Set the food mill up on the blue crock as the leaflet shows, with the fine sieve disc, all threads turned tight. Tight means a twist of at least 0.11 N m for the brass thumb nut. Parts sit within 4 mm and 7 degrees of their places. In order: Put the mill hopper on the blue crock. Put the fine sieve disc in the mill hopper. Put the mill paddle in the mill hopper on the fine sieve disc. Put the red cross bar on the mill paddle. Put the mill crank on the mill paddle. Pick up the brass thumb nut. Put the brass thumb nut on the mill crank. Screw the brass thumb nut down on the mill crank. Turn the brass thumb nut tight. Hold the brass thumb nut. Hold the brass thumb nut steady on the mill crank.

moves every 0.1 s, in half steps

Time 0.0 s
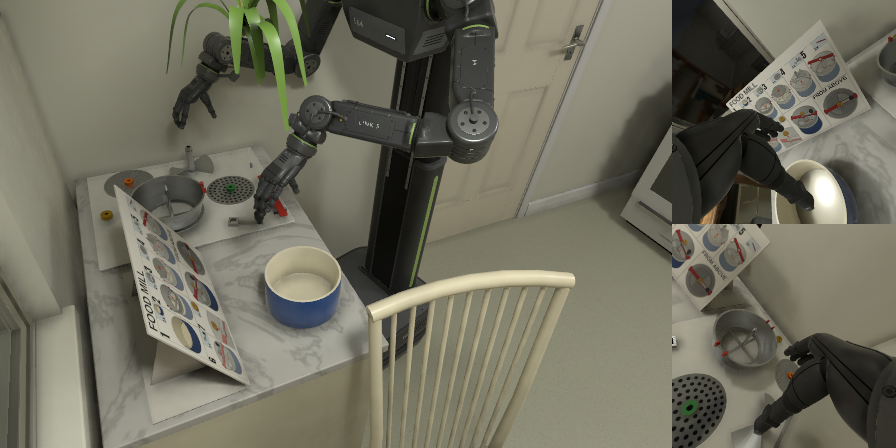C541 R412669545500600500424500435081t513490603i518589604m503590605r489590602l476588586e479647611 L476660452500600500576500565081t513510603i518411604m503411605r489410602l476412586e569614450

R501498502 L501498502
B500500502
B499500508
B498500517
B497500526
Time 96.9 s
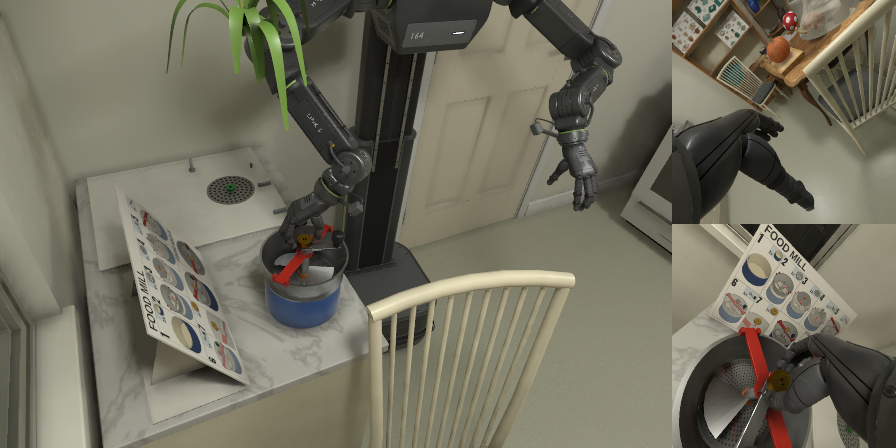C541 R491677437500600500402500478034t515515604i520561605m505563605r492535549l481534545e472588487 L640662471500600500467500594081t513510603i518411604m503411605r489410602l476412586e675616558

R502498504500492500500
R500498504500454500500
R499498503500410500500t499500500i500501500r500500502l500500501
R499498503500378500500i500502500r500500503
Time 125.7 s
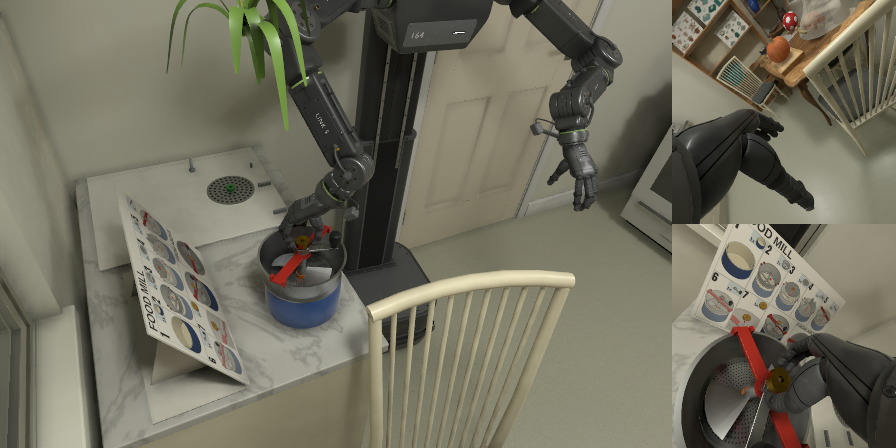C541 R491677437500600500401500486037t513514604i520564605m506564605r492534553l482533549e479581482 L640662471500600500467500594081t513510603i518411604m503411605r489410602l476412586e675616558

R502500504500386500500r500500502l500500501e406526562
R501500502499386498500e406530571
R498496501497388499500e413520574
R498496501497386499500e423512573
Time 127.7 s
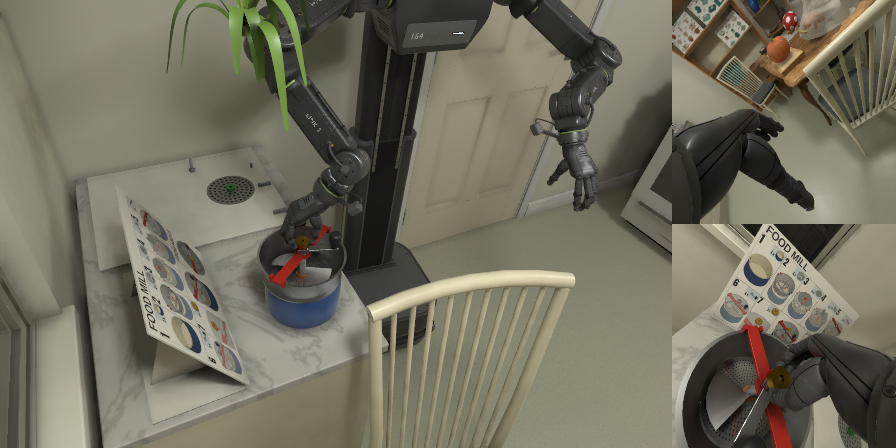C541 R491677437501600500401501485024t513521604i520557605m506558605r492534550l482533545e473588485 L640662471500600500467500594081t513510603i518411604m503411605r489410602l476412586e675616558

R499496503501610502500t501509498i499495499m500496499l500500499e595480449
R501496502501578502500t500503500i500498500m500499500r500500501
R501496502498542501500t499500500i500501500m500501500l500500501
Rt500499500i500501500m500501500
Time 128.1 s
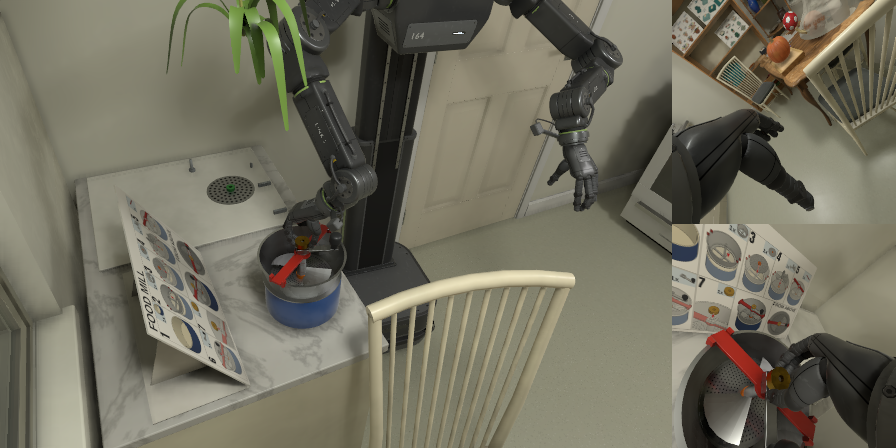C541 R491677437500600500407500536026t512519605i521558606m506559605r492533549l482533544e485585479 L640662471500600500467500594081t513510603i518411604m503411605r489410602l476412586e675616558

Rt500499500i500502500m500502500
Rt500498500i500502500m500502500
Rt500496500i500505500m500505500r500500501l500500501
Rt500496500r500500502l501499502
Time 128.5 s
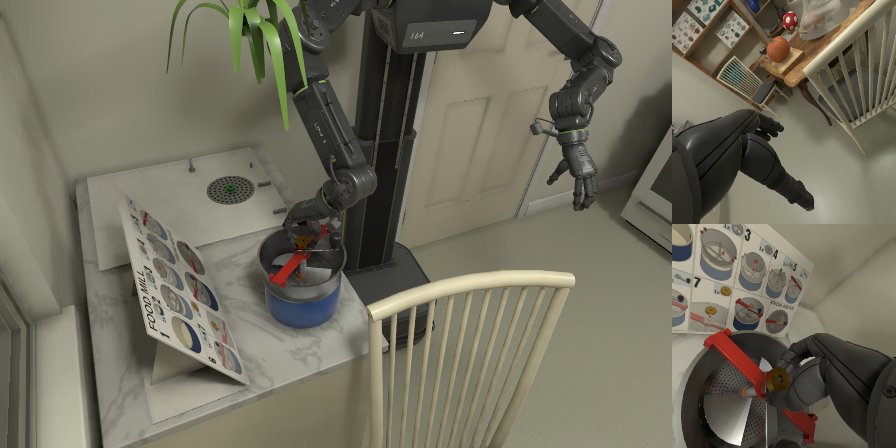C541 R491677437500600499407500537032t512517605i521561605m506561605r492533550l482533545e485585479 L640662471500600500467500594081t513510603i518411604m503411605r489410602l476412586e675616558

hold
R499498503500492500500t500499500i499501500r500500502l501499502
R499498503500456500500r500500502e490482503
R499498503500414500500l500500502
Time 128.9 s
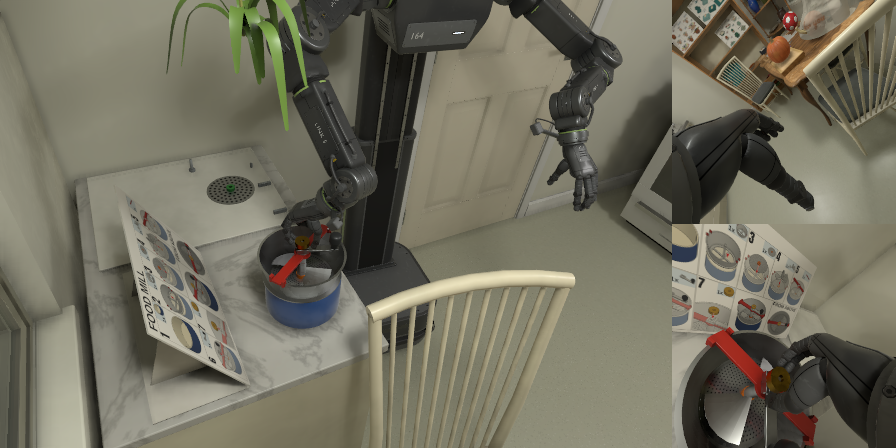C541 R491677437500600499405500530037t512514605i520564605m506564605r492533553l483532548e484584479 L640662471500600500467500594081t513510603i518411604m503411605r489410602l476412586e675616558

R500498504503382501500r500500502e445474525
R501500506502368499500e414502546
R503500505500366500500l500500501e398522564
R500498504499370498500t500501500r500500501l500501501e394532577
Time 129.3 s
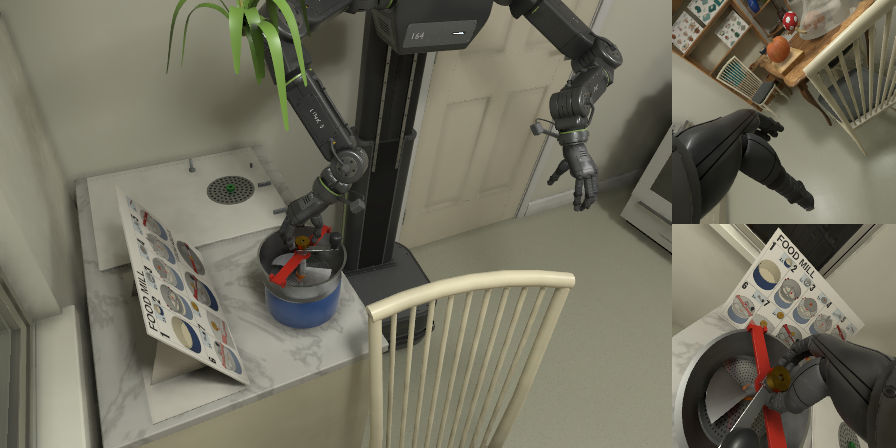C541 R491677437500600501409500459037t512514605i520564605m506564605r492533555l482532549e472583486 L640662471500600500467500594081t513510603i518411604m503411605r489410602l476412586e675616558

R498496501497394499500t501506499i500497500m499498500e415530570
R496494500497424499500t500502500i500499500m500499500
R496496500497458499500m500499500
Rt500498500
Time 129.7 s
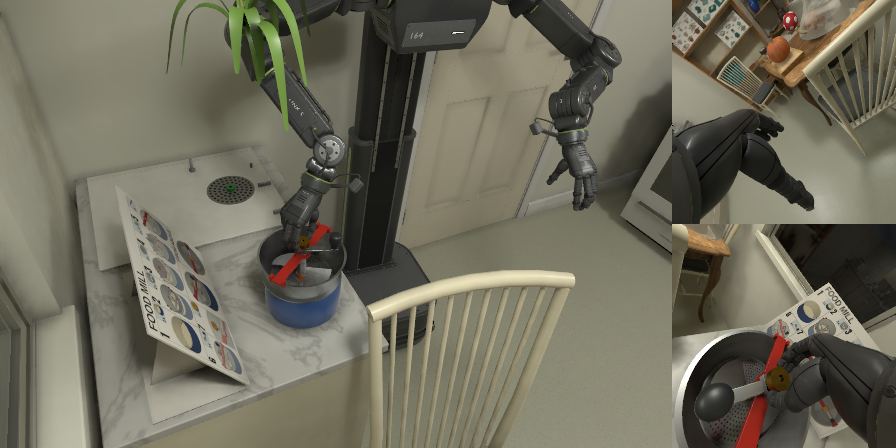C541 R490677437500600501441500419033t512517604i520563605m505563605r492533555l482533550e460586496 L640662471500600500467500594081t513510603i518411604m503411605r489410602l476412586e675616558

hold
Rt500503500i500497500m500498500
Rt500505500i500495500m500496500
Ri500495500m500496500
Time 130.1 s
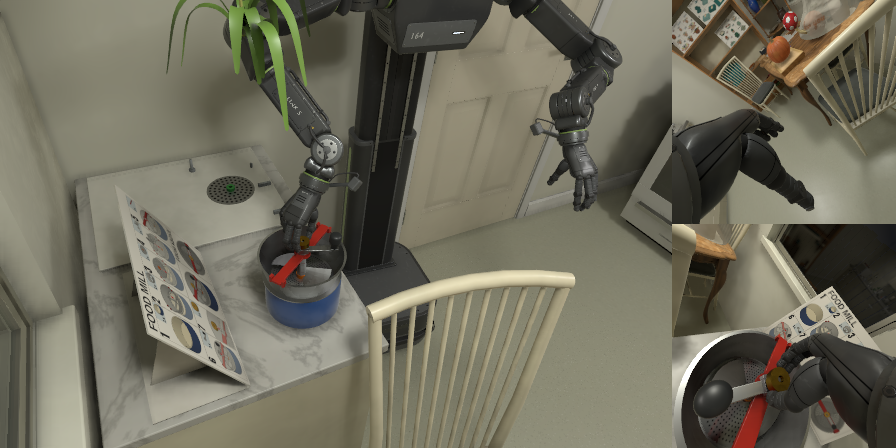C541 R490677437500600500443500418030t513518604i520561605m506561605r492533555l482533550e459586497 L640662471500600500467500594081t513510603i518411604m503411605r489410602l476412586e675616558

Rt500504500i500495500m500496500
Rt500501500i500499500m499500500
R501498502t501512497i499493498m500495498r500501499l500500499
Rt502524492i499488496m499490496r500500498l500500498
Rt503529489i498485495m500487495r500500497
Rt503527490m500489496l500500498
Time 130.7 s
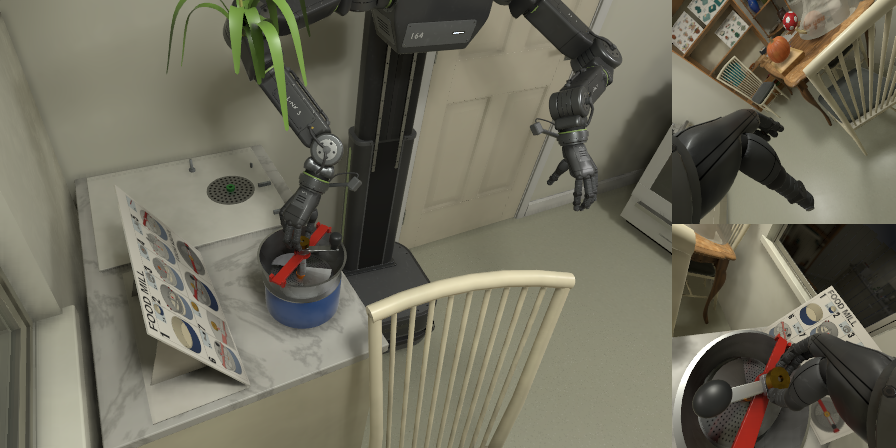C541 R490677437500600500443500418024t512521604i520558605m505557604r492534553l482533548e459586497 L640662471500600500467500594081t513510603i518411604m503411605r489410602l476412586e675616558

R501498502498514501500r500500498l501500498
R504498503498530501500t502519494i499489497m500493498r500500498
R504498503500548500500t502516496i499491498m500494499r500500498l501500498
R504498503500556500500t502514496i499492498m500495499r499500498l500500498
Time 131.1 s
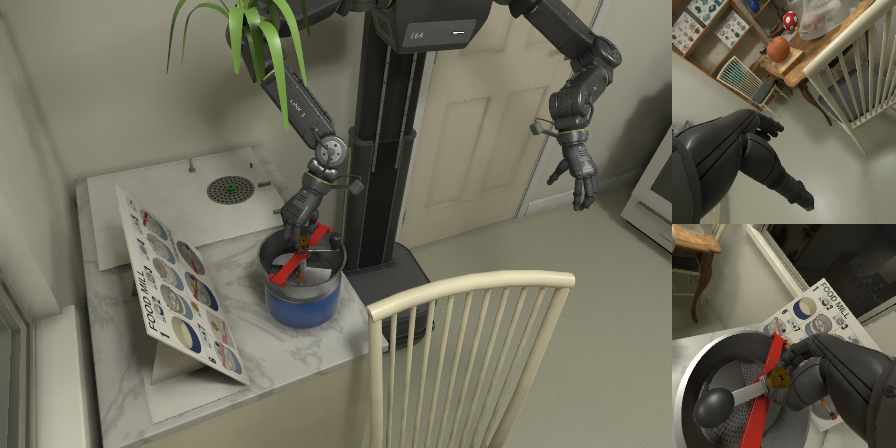C541 R490677437500600500432500427024t511522604i520558605m505558605r492533551l483533546e462587495 L640662471500600500467500594081t513510603i518411604m503411605r489410602l476412586e675616558

R502498504500560500500t504514496r499500498
R502498504500560500500r500500498l500500498
R502500504500556500500t505515496i499491498m499493498r500501498
R502500504501552502500t504517496l500501499e538506473
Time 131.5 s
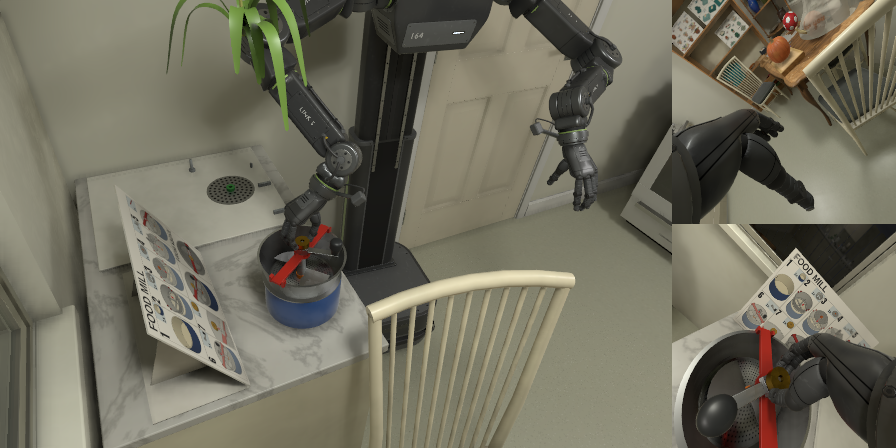C541 R490677437500600500411500455024t511521604i520558605m505558605r492533549l482533544e467589491 L640662471500600500467500594081t513510603i518411604m503411605r489410602l476412586e675616558

R501502502501550502500t504518495i499490497m499492497l500501499e544498467
R501502502500548500500r500501499
R501502502500548500500t505514496i498491498m500494498l500501499e539496475
R499502503500546500500t507516496i498490498r500501499e540492474
